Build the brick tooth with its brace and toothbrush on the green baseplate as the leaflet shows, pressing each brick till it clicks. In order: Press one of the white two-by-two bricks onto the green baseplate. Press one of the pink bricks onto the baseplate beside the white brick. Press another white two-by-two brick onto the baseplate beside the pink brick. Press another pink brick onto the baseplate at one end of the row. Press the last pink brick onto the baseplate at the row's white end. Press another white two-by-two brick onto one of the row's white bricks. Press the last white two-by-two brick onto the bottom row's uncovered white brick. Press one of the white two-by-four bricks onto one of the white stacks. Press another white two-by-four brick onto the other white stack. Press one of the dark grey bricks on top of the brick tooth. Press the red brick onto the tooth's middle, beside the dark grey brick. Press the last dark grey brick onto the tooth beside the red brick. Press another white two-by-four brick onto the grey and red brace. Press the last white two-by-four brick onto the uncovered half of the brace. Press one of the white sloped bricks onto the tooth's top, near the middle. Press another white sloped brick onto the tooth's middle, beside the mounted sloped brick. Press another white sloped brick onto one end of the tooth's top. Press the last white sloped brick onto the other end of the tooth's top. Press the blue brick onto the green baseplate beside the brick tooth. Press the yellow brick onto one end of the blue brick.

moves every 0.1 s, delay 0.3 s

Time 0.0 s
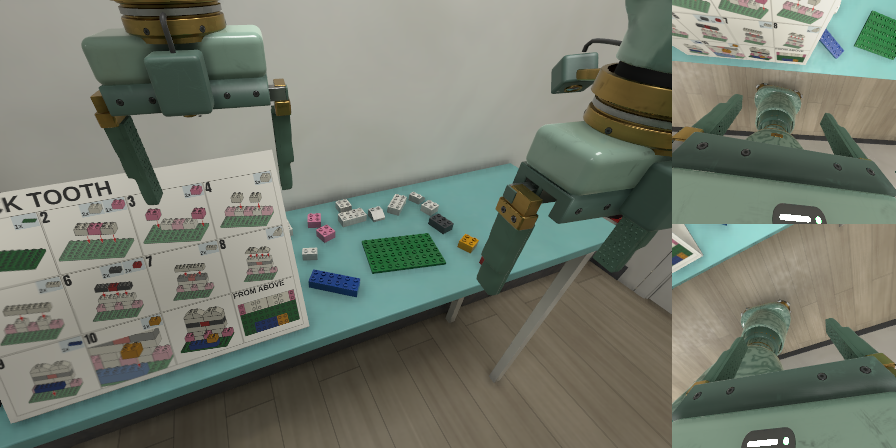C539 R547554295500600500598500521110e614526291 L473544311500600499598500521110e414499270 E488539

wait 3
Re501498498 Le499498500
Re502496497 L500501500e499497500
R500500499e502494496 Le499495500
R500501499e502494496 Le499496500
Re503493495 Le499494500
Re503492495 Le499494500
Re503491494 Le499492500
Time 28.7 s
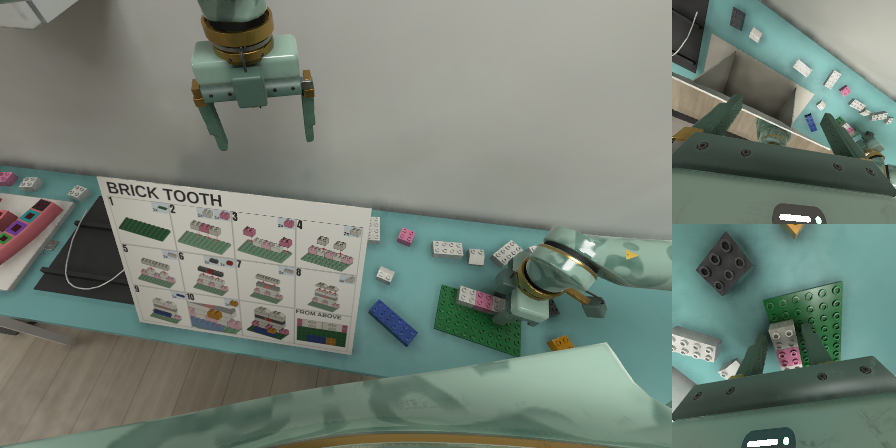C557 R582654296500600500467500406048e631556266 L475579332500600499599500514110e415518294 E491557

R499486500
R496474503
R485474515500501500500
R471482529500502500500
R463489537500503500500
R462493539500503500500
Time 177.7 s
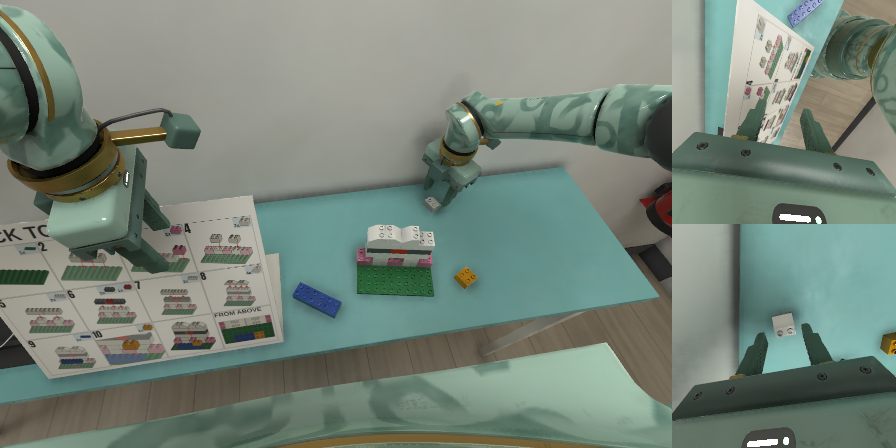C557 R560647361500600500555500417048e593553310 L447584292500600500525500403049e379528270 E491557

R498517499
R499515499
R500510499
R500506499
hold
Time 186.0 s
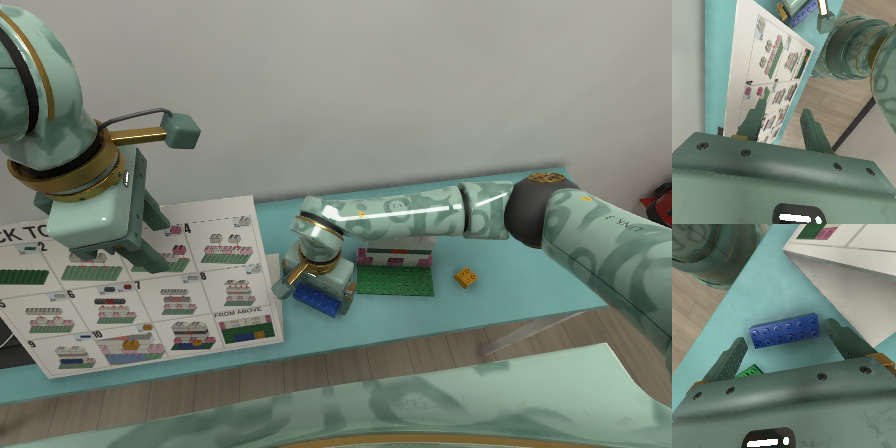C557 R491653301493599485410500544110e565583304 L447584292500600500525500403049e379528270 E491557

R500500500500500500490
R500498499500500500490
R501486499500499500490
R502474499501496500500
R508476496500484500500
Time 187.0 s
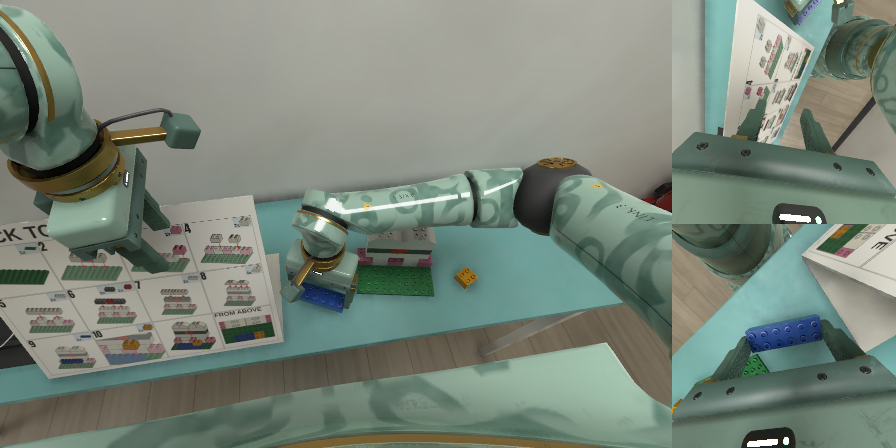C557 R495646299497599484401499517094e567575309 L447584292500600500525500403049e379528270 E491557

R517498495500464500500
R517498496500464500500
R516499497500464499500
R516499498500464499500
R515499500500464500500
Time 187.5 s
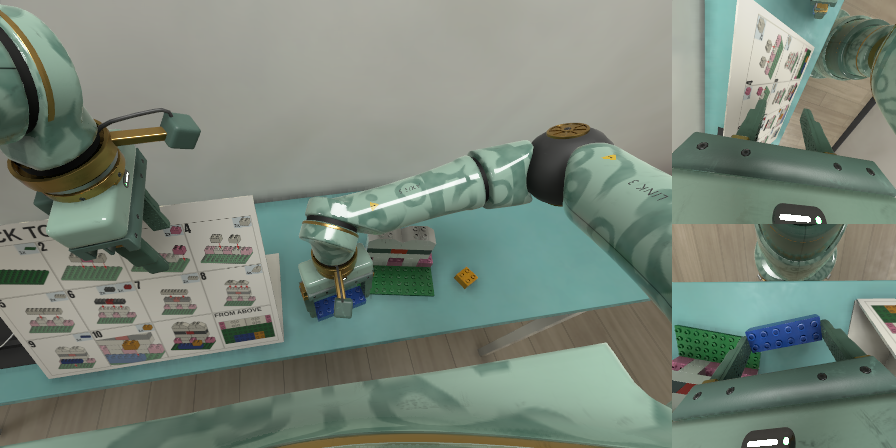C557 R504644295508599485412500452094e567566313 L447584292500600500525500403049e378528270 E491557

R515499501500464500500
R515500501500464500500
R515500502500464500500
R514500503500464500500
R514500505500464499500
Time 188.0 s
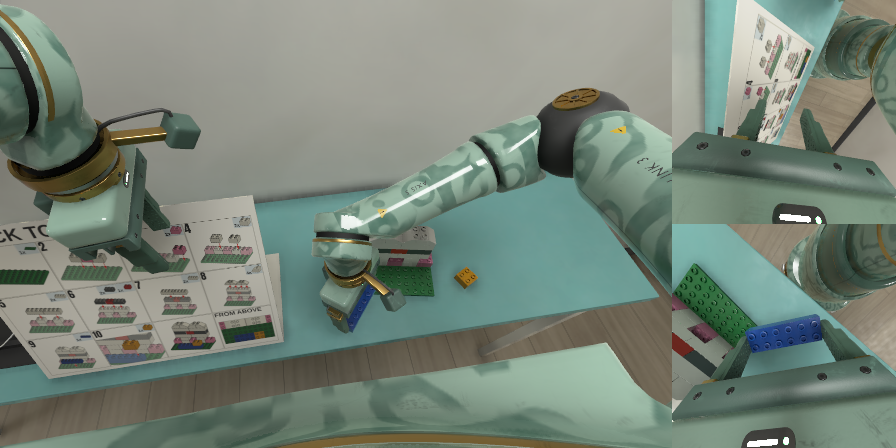C557 R512644295515599494461500408094e566557316 L447584292500600500525500403049e379528270 E491557

R514501506500464499500
R513501506500464500500
R513502507500464500500
R513502508500464500500
R513502509500464500500
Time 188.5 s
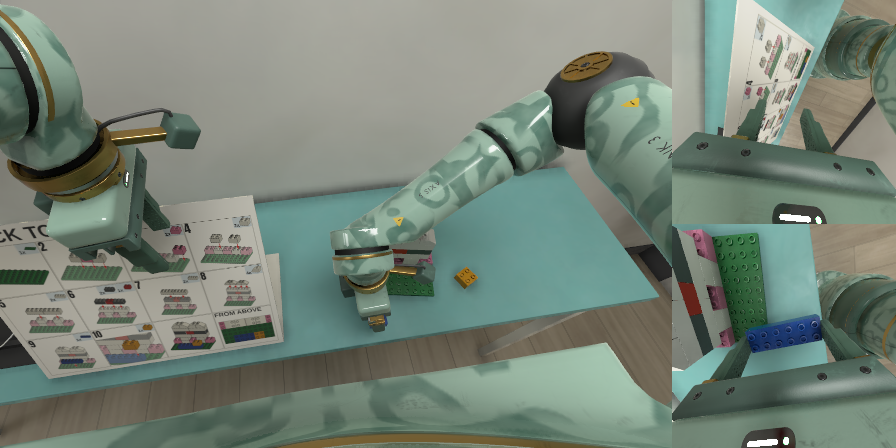C557 R519644297517599504526500403094e566549318 L447584292500600500525500403049e379528270 E491557

R513502510500464500500
R512503510500464499500e509490500
R511504510500466499500e518499498
R510504510500469500500e524505496
R509504509500473500500e525508495
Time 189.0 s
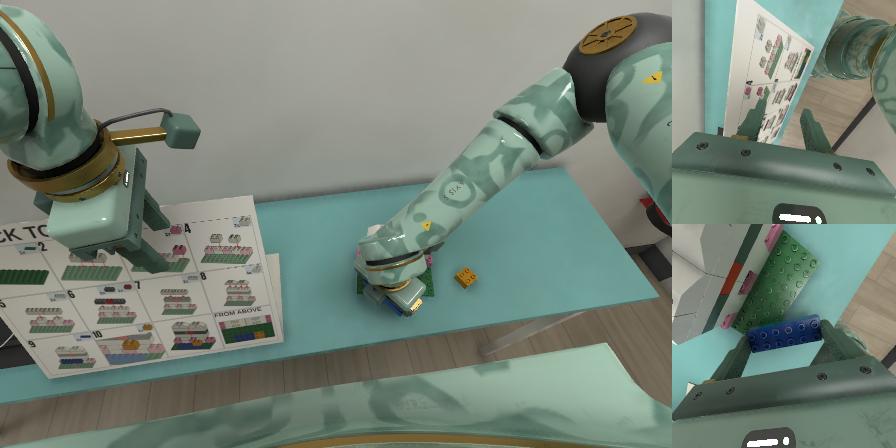C557 R526646302510599513580500440094e568542318 L447584292500600500525500403049e379528270 E491557

R507504508500478500500e521507495
R505505507500482500500e516506496
R503505505501487500500e511505497
R502505502501493500500e508505498
R501503500500497500500e505505498
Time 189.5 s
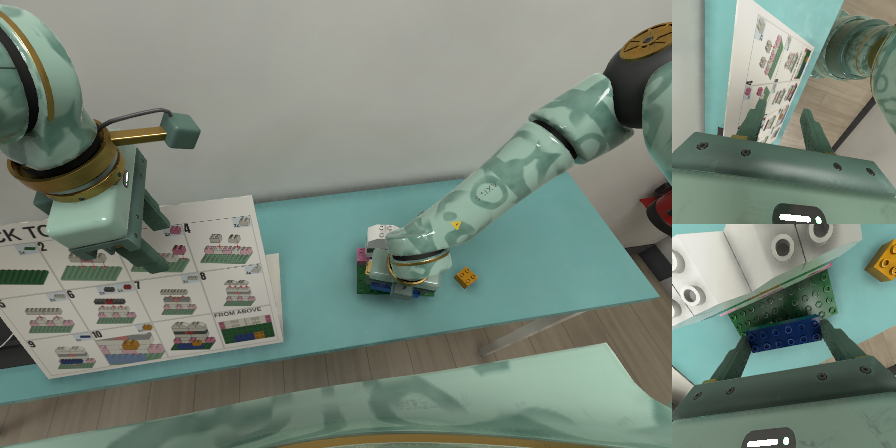C557 R530648306503599516598500483094e578544316 L447584292500600500525500403049e378528270 E491557

Re503502499
hold
R500500500
R500500500500499500500
R500502499
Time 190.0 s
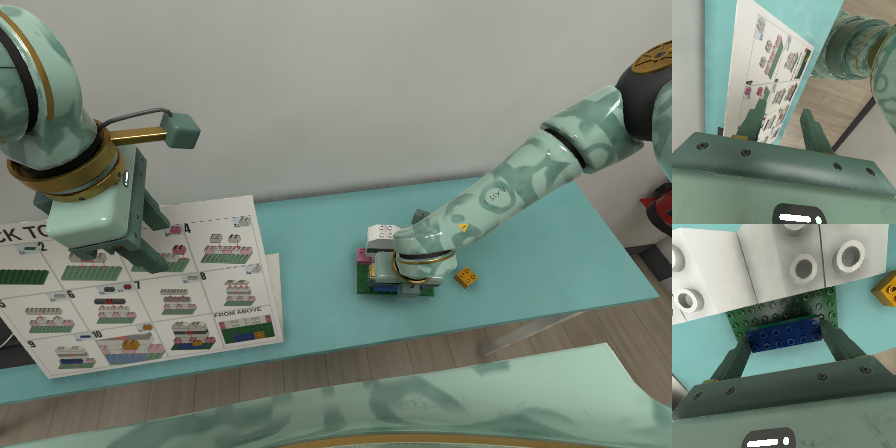C557 R531650308501599517600500496094e581547315 L447584292500600500525500403049e378528270 E491557

R500503499e503507498
R500504499e506510497
R500505499e505510497
R500510500
R500515500
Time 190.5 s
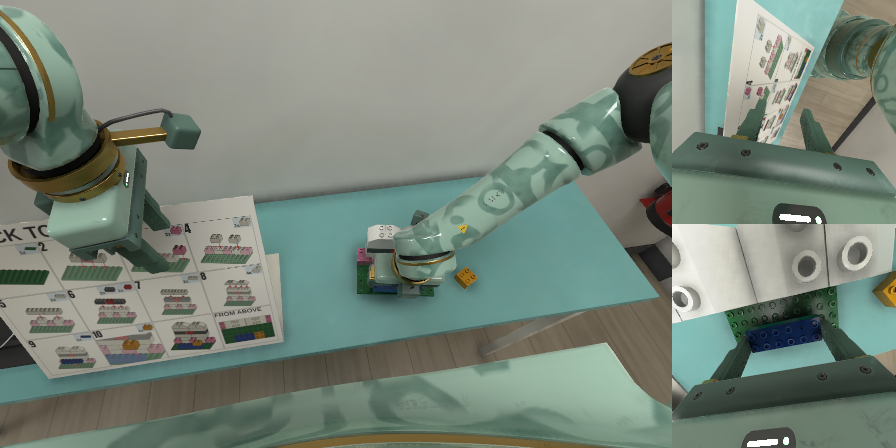C557 R531651308501599517600500497094e582549314 L447584292500600500525500403049e379528270 E491557

R500516500
R500513500
R500506499
R500501499
R500500499
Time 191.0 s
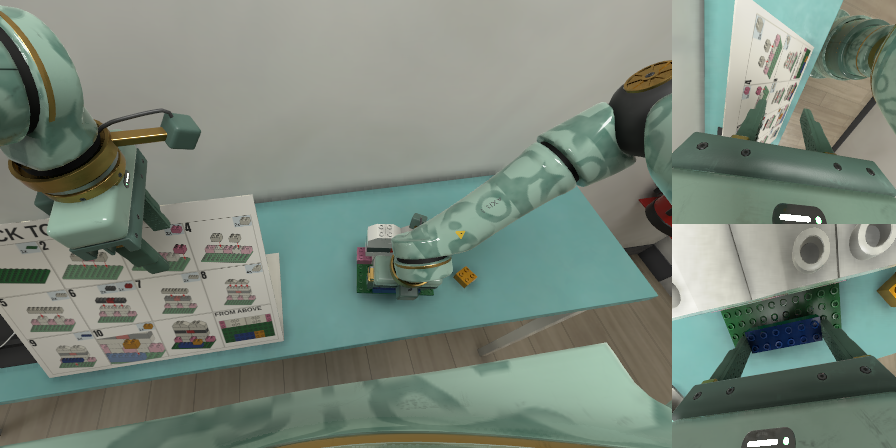C557 R531653309501598518600499496095e582551315 L447584293500600501525500403049e379528271 E491557

hold
hold
hold
R500500499499500501516
hold
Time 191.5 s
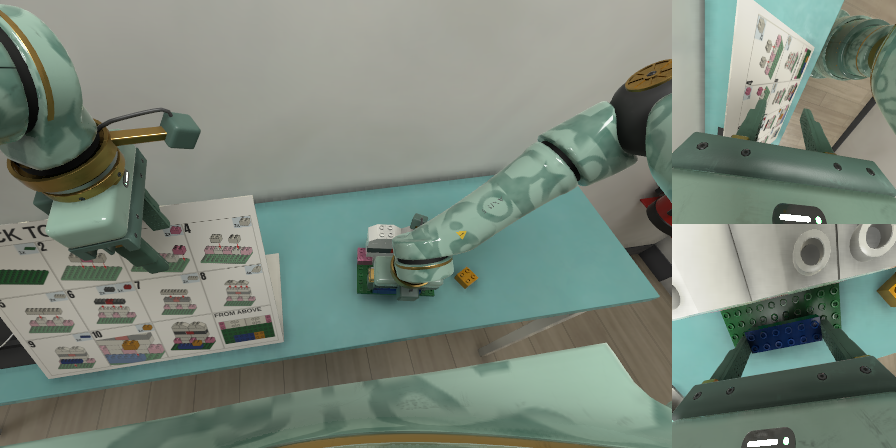C557 R531653308501598518600499496094e583551314 L447584292500600500525500403049e379528270 E491557

R500500500500500500500
hold
R500497500
R500486500
R502473498500501500500
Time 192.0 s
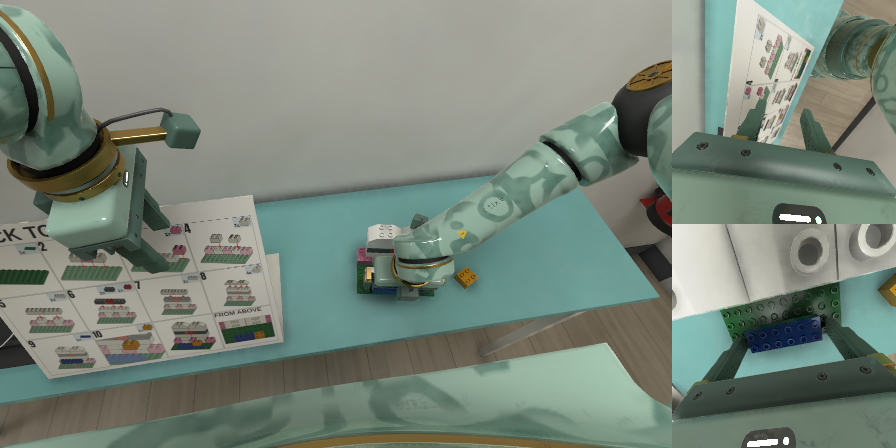C557 R531653308501599517600500496110e583551314 L447584292500600500525500403049e378528270 E491557

R514464492500508500500
R526459486500516500460
R537460485500523500460
R542462488500527500460e553486471
R545464498499530500478e558487462
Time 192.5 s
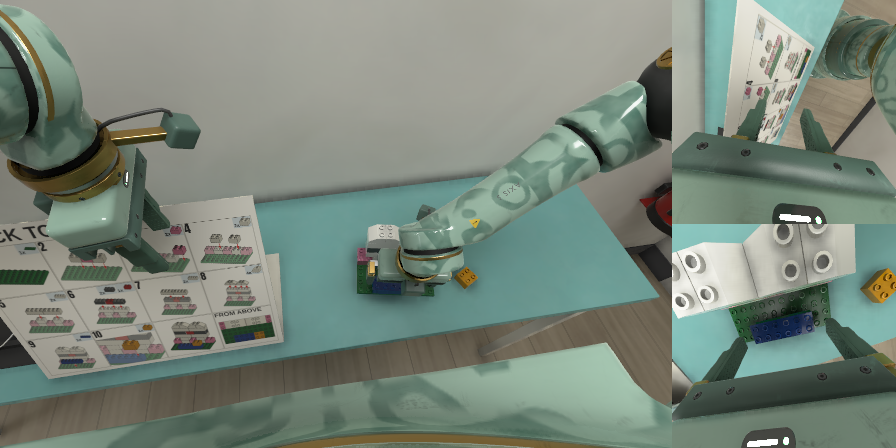C557 R535641306502598517599500489108e591542312 L447584292500600500525500403049e379528270 E491557

R545467507499531500500e553489457
R543480514500531499500e542498460
R540496517500529499500
R531522517500523499500
R520542514500515500500
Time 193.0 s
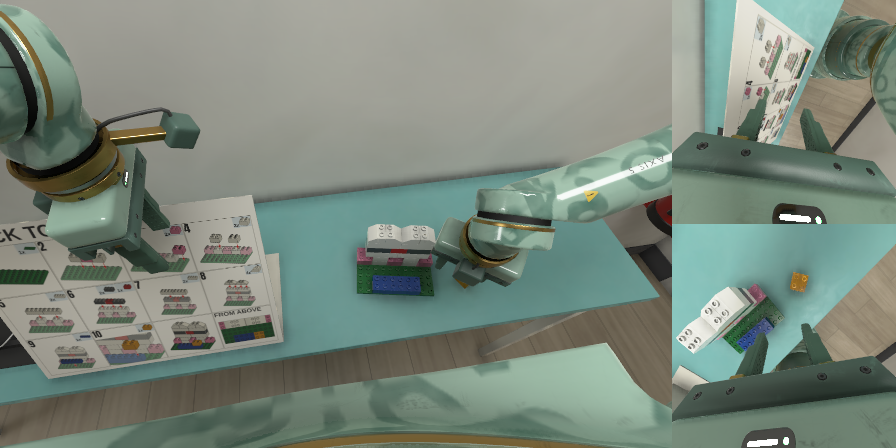C557 R554623304508599514585501447048e613535297 L447584292500600500525500403049e378528270 E491557

R510548510500509500500
R506544507500505500500
R503534504501503500500
R502524502
R501512501
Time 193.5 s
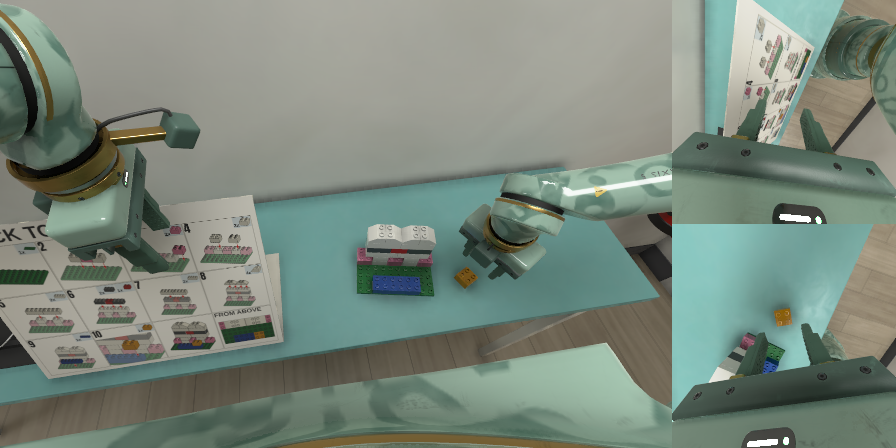C557 R568638311513599510560500420048e618544291 L447584292500600500525500403049e378528270 E491557

R500504500500500500500
hold
hold
R499507499
R499514499
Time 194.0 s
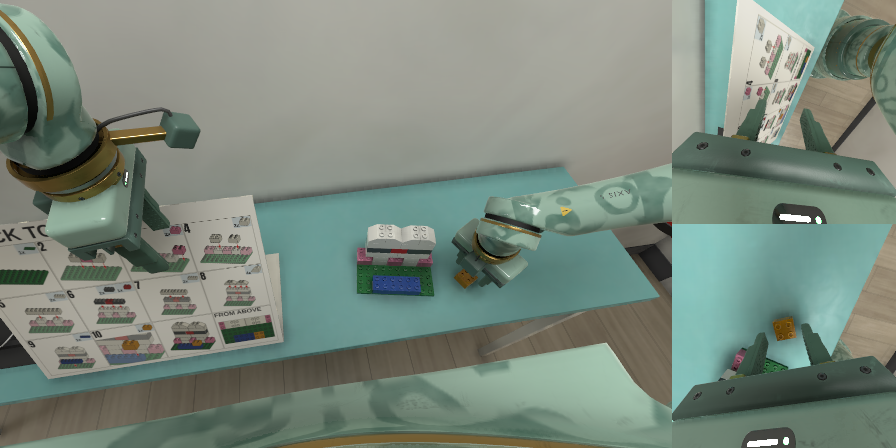C557 R569647312514599510558500419048e617548293 L447584292500600500525500403049e378528270 E491557

R499516499
R500514500
R500510500
R500506500500500500460
R500502499500500500460
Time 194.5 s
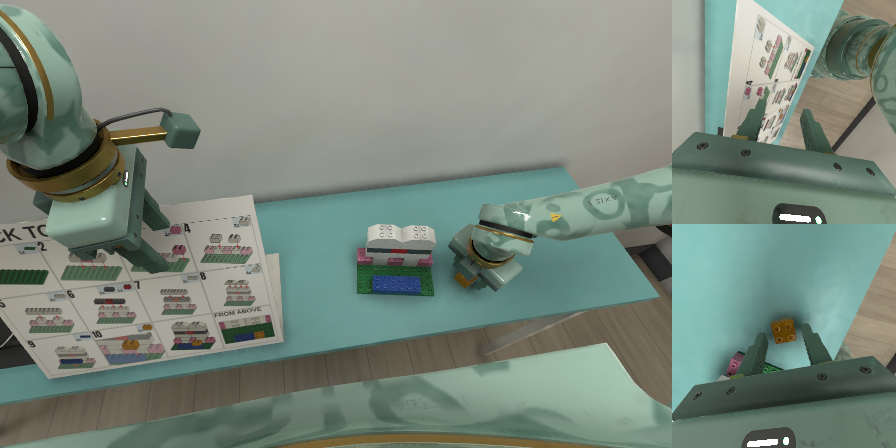C557 R569651312514599510558500419048e615551294 L447584292500600500525500403049e378528270 E491557

R500500499500500500469
hold
R500498500
R499488500500499500500
R497475499500497500500
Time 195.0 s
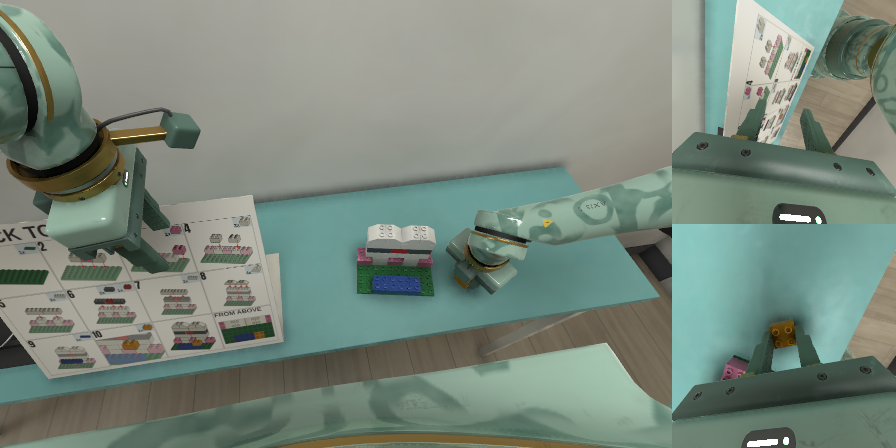C557 R569654312514599510558500419030e614552295 L447584292500600500525500403049e378528270 E491557

R489465498500491500500
R481462496500483500500e498477506
R472471495500475500500e488482514
R466484495500470499500
R464496494500468499500
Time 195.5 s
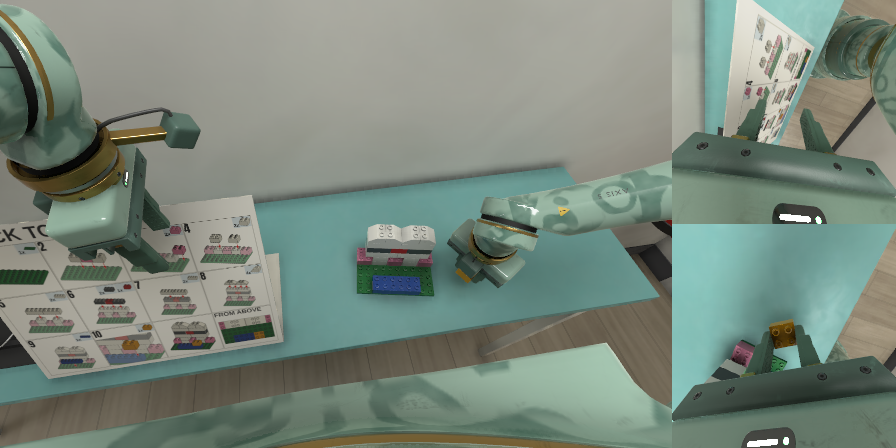C557 R564641312512599512568500427030e616545295 L447584292500600500525500403049e378528270 E491557

R465504494500469500500
R469509494500472501500
R473510495500476501500
R479510496500482500500
R484510497500486500500
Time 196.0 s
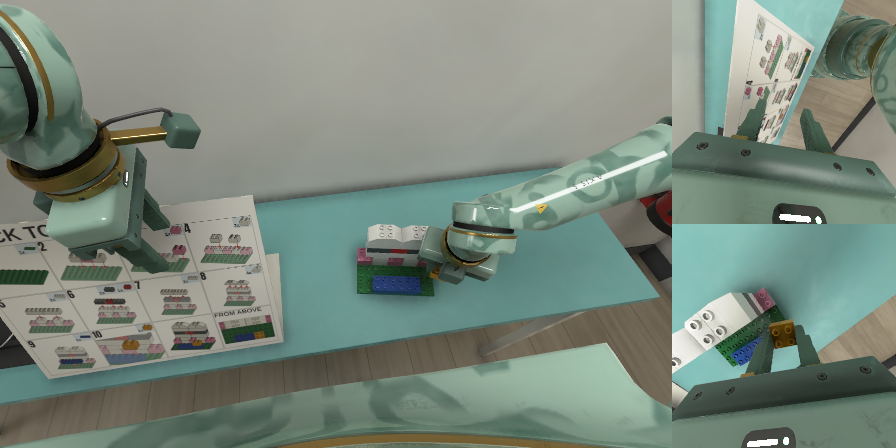C557 R547639309505598517596500473030e603544305 L447584292500600500525500403049e379528270 E491557

R489510497500490500500
R494508498500495500500
R498504499500498500500
hold
hold
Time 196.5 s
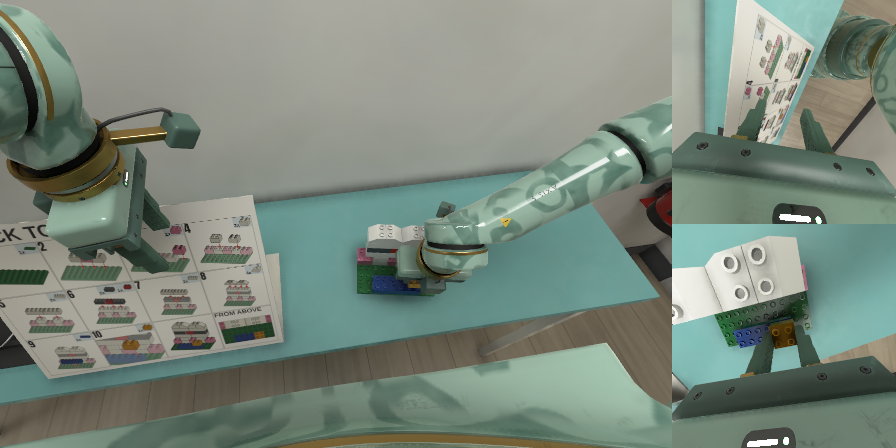C557 R540645307501598517600500495030e595547310 L447584292500600500525500403049e379528270 E491557

R500502500
R500504499
R500505499
R500505500
R500508500
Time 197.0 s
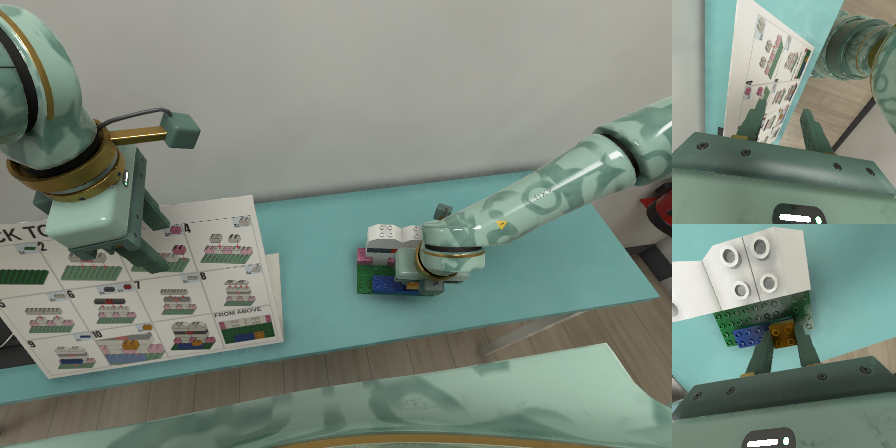C557 R539646307501599517600500496030e595547310 L447584292500600500525500403049e379528270 E491557

R500511500
R500511500
hold
R500506500
R500502500
